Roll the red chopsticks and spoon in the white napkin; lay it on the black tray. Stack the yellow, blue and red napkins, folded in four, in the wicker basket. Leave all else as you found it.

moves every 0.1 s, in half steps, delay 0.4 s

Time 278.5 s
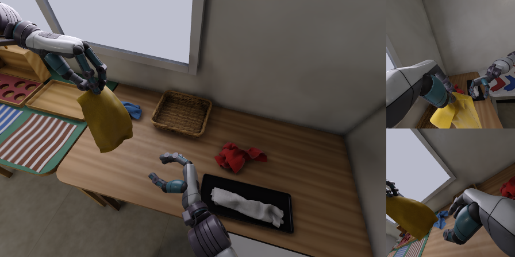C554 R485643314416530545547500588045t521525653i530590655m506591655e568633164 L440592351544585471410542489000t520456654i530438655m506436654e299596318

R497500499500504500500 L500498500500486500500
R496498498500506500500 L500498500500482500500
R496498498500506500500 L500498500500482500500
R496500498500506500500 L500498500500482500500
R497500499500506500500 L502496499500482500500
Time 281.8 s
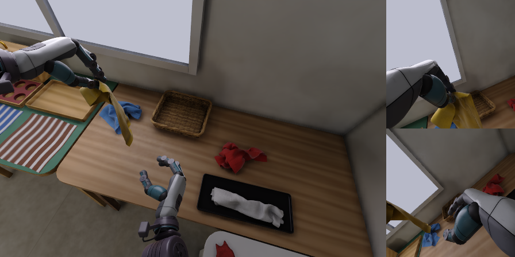C554 R480642313439531573576500565045t521525653i530590655m506591655e541669161 L443588354545585526470542414000t521456654i530438655m506436654e300589319

hold
hold
hold
hold
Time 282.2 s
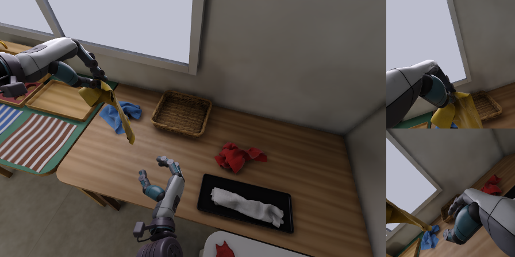C554 R480642313441531575579500562045t521525653i530590655m506591655e539672162 L444588355542585531480543412000t521456654i530438655m506436654e305589322

R501500502 L503500501
hold
hold
hold
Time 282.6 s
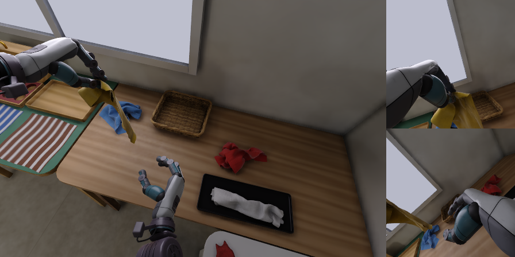C554 R480642313441531575579500562045t521525653i530590655m506591655e539672162 L444588355542585532480543412000t521456654i530438655m506436654e305589323

hold
hold
hold
hold
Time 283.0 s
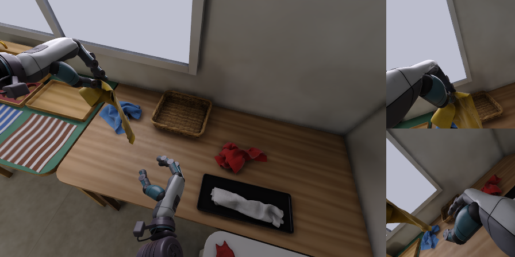C554 R480642313441531575579500562045t521525653i530590655m506591655e539672162 L444588355542585532480543412000t521456654i530438655m506436654e306589323

hold
hold
hold
hold
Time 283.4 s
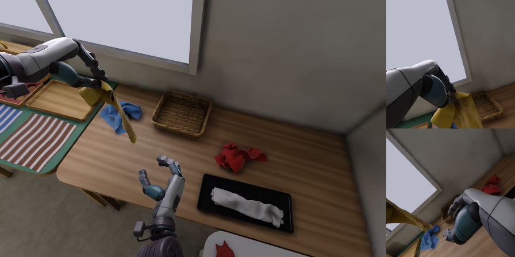C554 R480642313441531575579500562045t521525653i530590655m506591655e539672162 L444588355542585532480543412000t521456654i530438655m506436654e306589323

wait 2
Re510490501
Re533472503
Re549456507
R502502499e554448511 L500500500
Re552446512
Re549446514
Re547446515
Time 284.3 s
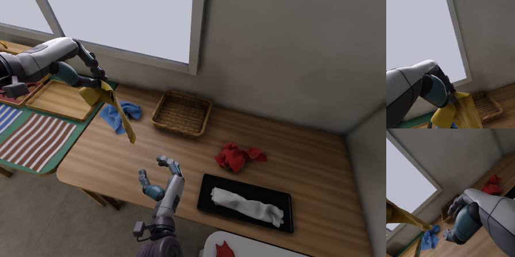C554 R480642313441530575579499562045t521525653i530590655m506590655e541669163 L444588355542585532480543412000t521456654i530438655m506436654e306589323

Re543446516
Re541446517
R500500500e538446519
Re535446518
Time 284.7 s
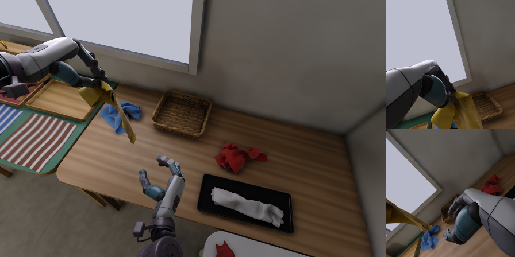C554 R480642313442530575579499561045t521525653i530590655m506590655e552659165 L444588355542585532480543412000t521456654i530438655m506436654e306589323

Re533446519
Re530446519
Re525456517
hold
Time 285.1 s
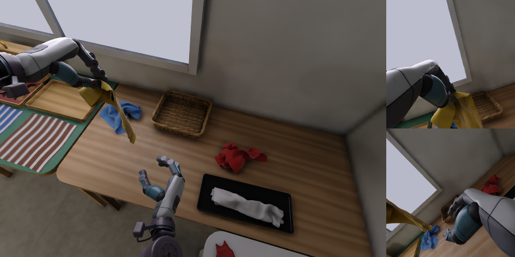C554 R480642313442530575579499561045t521525653i530590655m506591655e560648169 L444588355542585532480543412000t521456654i530438655m506436654e306589323

hold
R500500500
hold
hold
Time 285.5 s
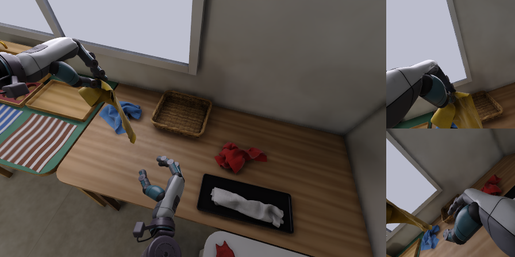C554 R480642313442530575579499561045t521525653i530590655m506591655e566638173 L444587355542585532480543412000t521456654i530438655m506436654e306589323

R485498514497508499500t501501500m500499500
R467494530496516498500t501505500i500497500m500498500e473538573
R452492540495522496500t500502500i500498500e457552602
R448492544493524497500t500504500i500497500e443558613
R446496545493526497500t500499500i500501500e433560619
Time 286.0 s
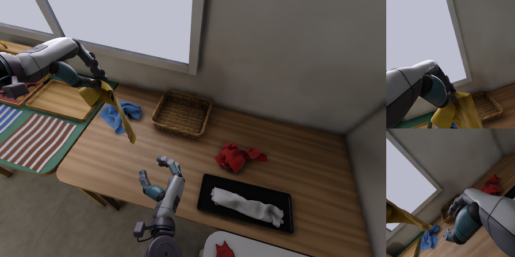C554 R480642313441530575579500562045t521525653i530590655m506591655e567637173 L444587355542585532480543412000t521456654i530438655m506436654e306589323

R448494544493526497500i500501500e426552619 L500498500499500498500
R451494542493524497500i500501500e424542609
R457494536493520497500e431532590 L500500500
R474498523496512498500e457518555
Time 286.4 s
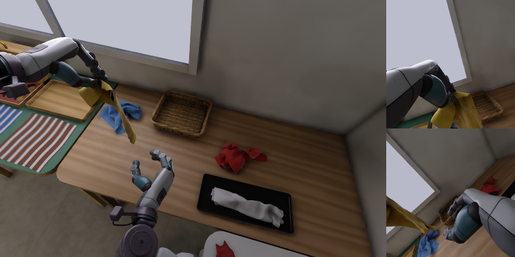C554 R472641321453534581586500550039t521528653i530588655m506589655e559646191 L444588355542585532480543412000t521456654i530438655m506436654e306589323

R491498508
hold
hold
hold
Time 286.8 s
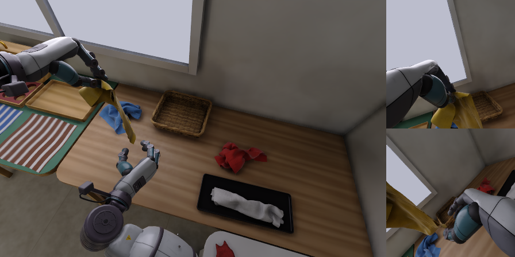C554 R463640330467538586594501535041t521528653i530589655m506589655e544655213 L444587355542585531480542412000t521456654i530438655m506436654e306589323

hold
hold
hold
hold
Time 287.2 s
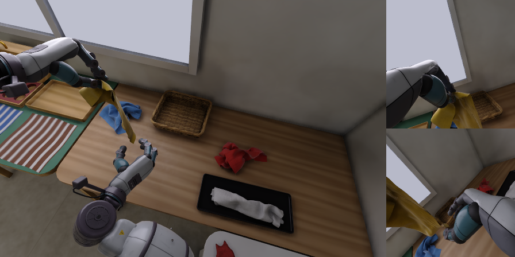C554 R462640331469539587594500533041t521527653i530589655m506589655e542656216 L444587355542585531480542412000t521456654i530438655m506436654e306589323

hold
hold
hold
hold
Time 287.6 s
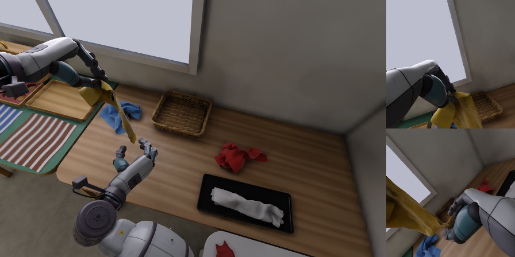C554 R462640331469539587594500533041t521527653i530589655m506589655e542656216 L444588355542585531480542412000t521456654i530438655m506436654e306589323

hold
hold
hold
hold
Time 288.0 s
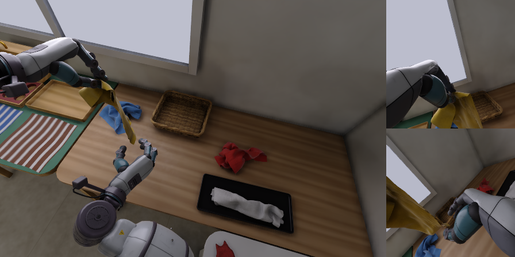C554 R462640331469539587594500533041t521527653i530589655m506589655e542656215 L444588355542585531480542412000t521456654i530438655m506436654e306589323

hold
hold
hold
hold
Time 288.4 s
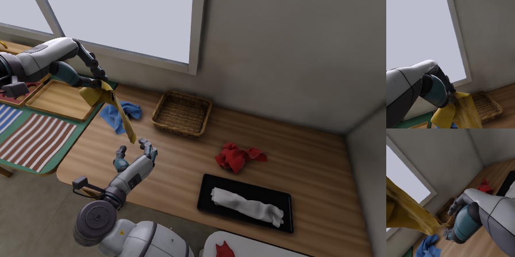C554 R462640331469539587594500533041t521527653i530589655m506589655e542656215 L444588355542585531480542412000t521456654i530438655m506436654e306589323

R496506509
R494512520
R492516529
R491516531
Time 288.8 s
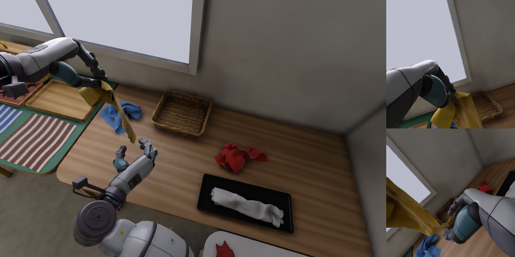C554 R462640331469539587594500533041t521527653i530589655m506589655e542656215 L444588355542585531480542412000t521456654i530438655m506436654e306589323

R492514529e487502517
R493512523e491500515
R496508512e494498509
hold
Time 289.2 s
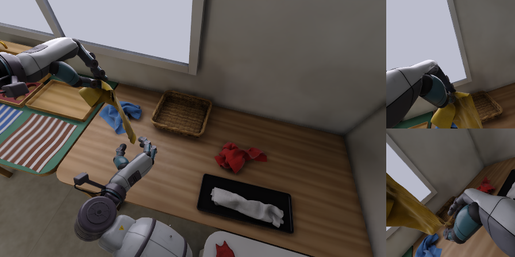C554 R461642334469539587594500533041t521527653i530589655m506589655e540657217 L444588355542585531480542412000t521456654i530438655m506436654e306589323

R500498500
hold
hold
hold
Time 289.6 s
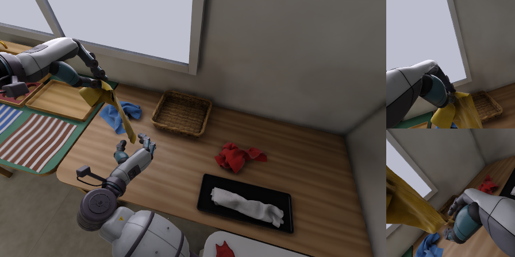C554 R460644339469539587594500533041t521527653i530589655m506589655e538657220 L444588355542585531480542412000t521456654i530438655m506436654e306589323

Rt500502500i500497500m500496500
R500500500t500504500i500495500m500495500
Ri500495500m500495500
Rt500504500i500495500m500495500
Rt500503500i500495500m500495500
Rt500503500i500495500m500495500
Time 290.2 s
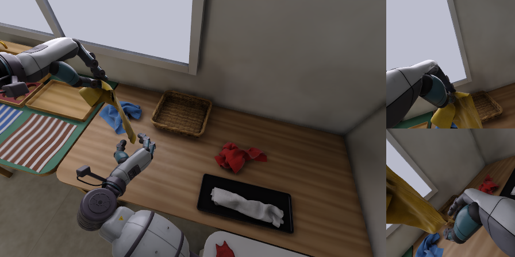C554 R460644339469539587594500533038t521528653i530587655m506587655e538657220 L444588355542585531480542412000t521456654i530438655m506436654e306589323

Rt500503500i500495500m500495500
Rt500504500i500495500m500495500
Ri500495500m500494500
Rt500504500i500494500m500494500
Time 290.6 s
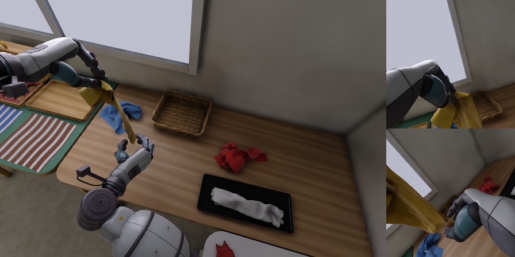C554 R460644339469539587594500533027t522533653i530581655m506580655e538657220 L444588355542585531480542412000t521456654i530438655m506436654e306589323

Rt500504500i500494500m500494500
Rt499504500i500494500m500494500
Rt499504501i500494500m500494500
Rt500504500i500494499
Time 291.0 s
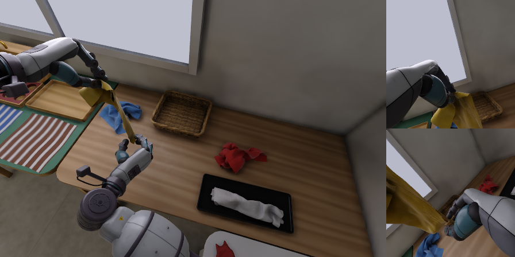C554 R460644339469539587594500533017t522536653i530575655m506574655e538657220 L444588355542585531480542412000t521456654i530438655m506436654e306589323

Rt500505500i500494500m500495500
Rt500506500i500494500m500495500
Rt500505500
Rt500506500
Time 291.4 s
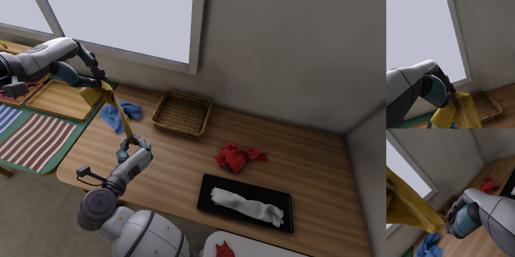C554 R460644339469539587594500533006t521541654i530568655m506566655e538657220 L444588355542585531480542412000t521456654i530438655m506436654e306589323

Rt500507499i500497499
Rt500508499
Rt501507498i499495498m500498499
Rt502513496i499490497m500496498
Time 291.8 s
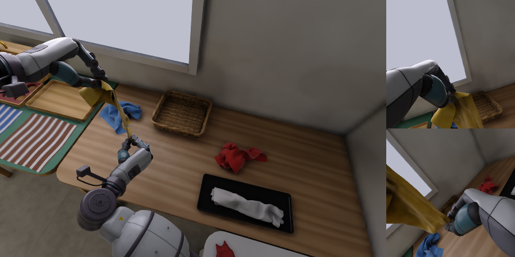C554 R460644339469539587594500533000t521545654i530563655m506561655e538657220 L444588355542585531480542412000t521456654i530438655m506436654e306589323

Rt502518494i499486495m500495497
hold
hold
hold
hold
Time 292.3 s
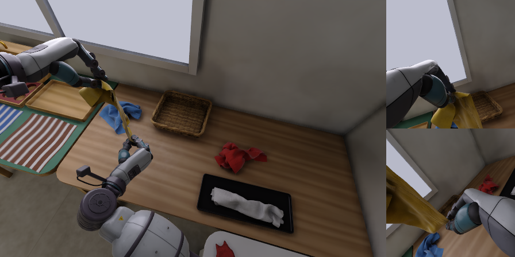C554 R460644339469539587594500533000t520548654i530565655m506559654e538657220 L444588355542585531480542412000t521456654i530438655m506436654e306589323

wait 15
R511490495497498495500 L497500499500502500500
R524482490493494488500 L497500499500504500500
R530476488492492484500 L496500498500506500500
R530476488491490485500e542456492 L496502498500508500500
R529474489490490485500e542452495 L496502498500508500500
R527472490491490485500e539452495 L497502499500508500500
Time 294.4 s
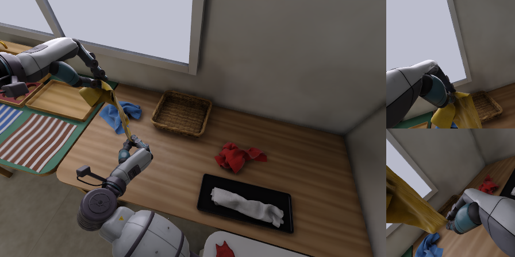C554 R460644339469540586594499534000t520548654i530564655m505558653e539657220 L444588355542585531479542412000t521456654i530438655m506436654e305589323

R527470490489490483500e536452494 L496502500500506500500
R529468489491490482500e536450494 L494502499500506500500
R529468489490490480500e537448496 L494502499500508500500
R527464490488490481500e536446497 L496502498500510500500
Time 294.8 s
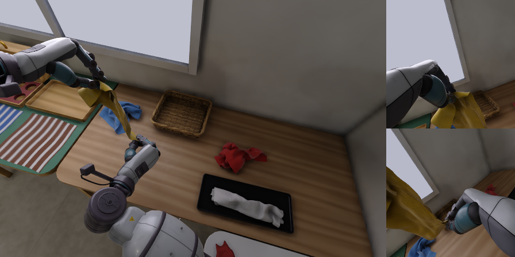C554 R467639336469549582591491540000t520548654i530564655m505558653e547648218 L443588354544585529475543413000t521456654i530438655m506436654e302589321

R525460491488488481500e533442496 L494500499500510500500
R525458491488488481500e533440496 L494500499499508498500
R525458491487488480500e529438498 L494502499499508498500
R524456492487488480500e526436500 L494502499500510500500
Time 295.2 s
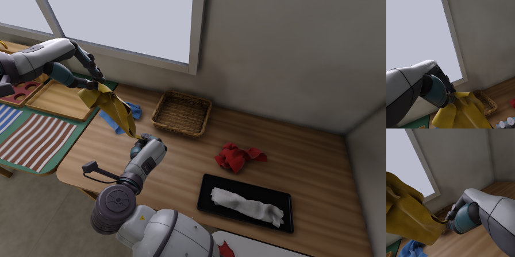C554 R472633334470558576586483547000t520548654i530564655m505558653e555638217 L442588354545585527471543414000t521456654i530438655m506436654e299589319

R521454496487488480500 L494502499500510500500
R518454496486486478500 L494502499500510500500
R518454496488486477500 L494502499500510500500
R518454496489488479500e518438503 L494502499500510500500
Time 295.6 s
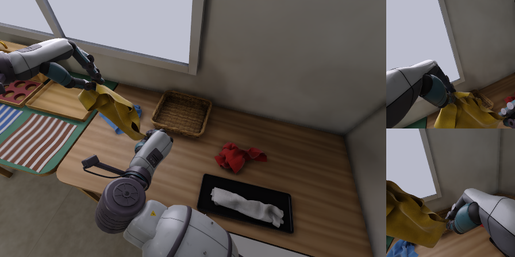C554 R478625332473568568579475556000t519549654i530564655m505558653e562625216 L441589353547585524465543416000t521456654i530438655m506436654e296588316

R517454497487488480500e513438506 L494502499500510500500
R513454499487488480500e511440507 L494502499500508500500
R511454498488488481500 L494502499497508499500
R509456499488490481500 L494502499498508501500
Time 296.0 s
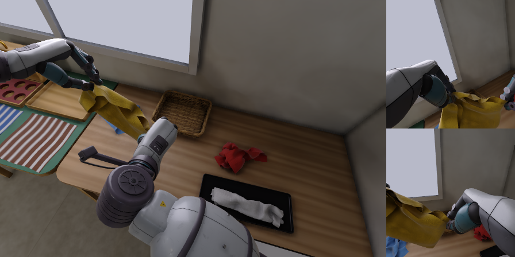C554 R482615330479578559569469566000t519549654i530564655m505558653e566613217 L440589353548585521459543419000t521456654i530438655m506436654e292587313

R507456500488490481500 L494500499500508500500
R504460502489490483500 L496502498500508500500
R501462502489490483500e498452515 L496502498500508500500
R501462502492490484500e499452510 L497502499500508500500
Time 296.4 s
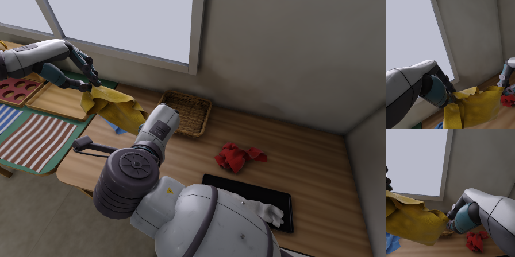C554 R485606329486585551558465574000t519549654i530564655m505558653e568601218 L439589352550585517454542422000t521456654i530438655m506436654e289587311

R501462502492490484500 L496502500500508500500
R502462503491492485500 L494500499500506500500
R502466503490492485500 L496502498499506498500
R499468503493492488500 L497502499499506498500
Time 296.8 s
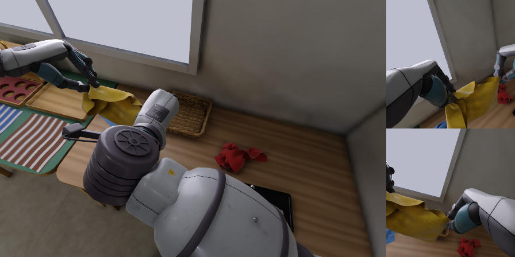C554 R487598329494590543548465580000t519549654i530564655m505558653e568591221 L438590352550585514449542425000t520456654i530438655m506436654e287587309

R501480502495496492500 L498502501500504500500
R500492500498498497500
hold
hold
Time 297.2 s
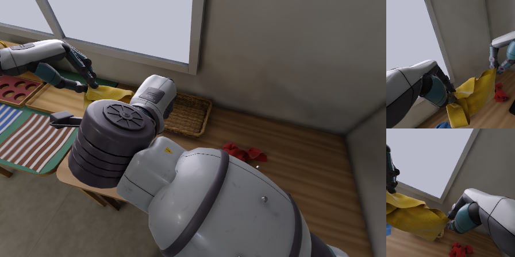C554 R487590329502593537538465585000t519549654i530564655m505559653e567582224 L437590352551585512446542427000t520456654i530438655m506436654e286586308

hold
hold
hold
L499514498492498495500
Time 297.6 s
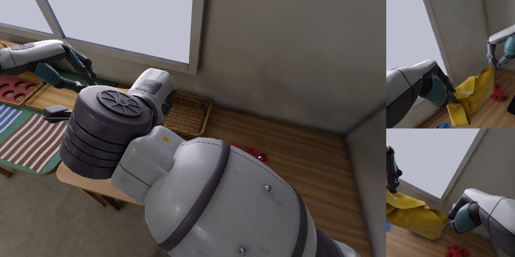C554 R487588329505594535535466587000t519549654i530564655m505559653e567580225 L437590352551585511445543428000t520456654i530438655m506436654e285586307

L498530497486496490500
L498540497483494487500
L499540498483492487500
L502542496482492486500
L503546493481492484500
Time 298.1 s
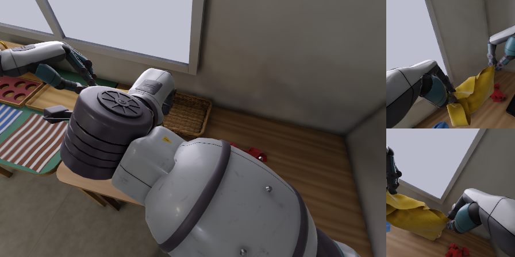C554 R488588329505594535535466587000t519549654i530564655m505559653e567580225 L437592351553584508446541426000t520456654i530438655m506436654e285586307

L503550493479492482500
L505550492478492483500
L506552491478492483500
L511552491478492483500
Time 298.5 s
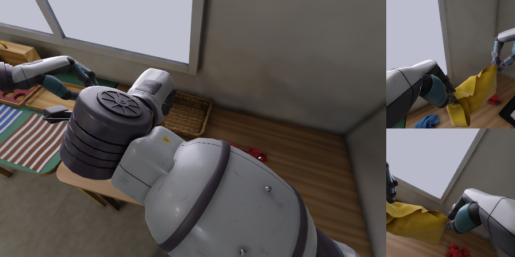C554 R487588329505594535535466587000t519549654i530564655m505559653e567580225 L438600350561579501454536419000t520456654i530438655m506436654e282588304

L517550489478492483500e503518501
L523546488478492483500e509522506
L525542487481492484500e512526509
L527542486482492486500e516530511
